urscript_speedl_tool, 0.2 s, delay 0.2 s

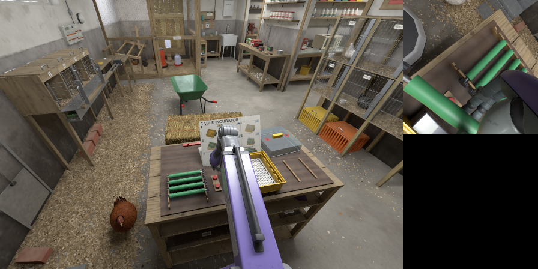R 112 642 543, 45 86 25, -83 50 -25, 19, tips 15 31 121, 24 65 123, 6 65 123, -8 28 65, -17 31 57. Base. Camera 1696, 0 62 79, 100 0 0

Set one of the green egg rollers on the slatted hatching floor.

speedl(in_tool([-0.024, -0.080, 0.061, 0.14, 0.25, 0.59]), a=5)
rq_move(243)
set_thumb([0.000, 0.000, 0.000])
set_index([0.000, 0.000, 0.000])
set_middle([0.000, 0.000, 0.000])
set_ring([0.001, -0.002, -0.006])
set_little([0.000, 0.000, 0.000])
set_base([0.000, 0.000, 0.00])
